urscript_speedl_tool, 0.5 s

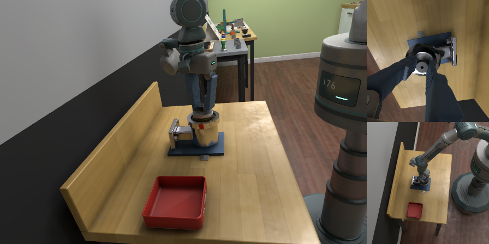R 7 258 606, -1 100 0, -80 -1 60, 25. Base. Camera 389, -6 45 89, 99 14 0

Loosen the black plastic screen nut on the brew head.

speedl(in_tool([0.023, -0.014, 0.000, 0.00, 0.00, -2.22]), a=5)
rq_move(255)
set_base([0.000, 0.000, 0.000])
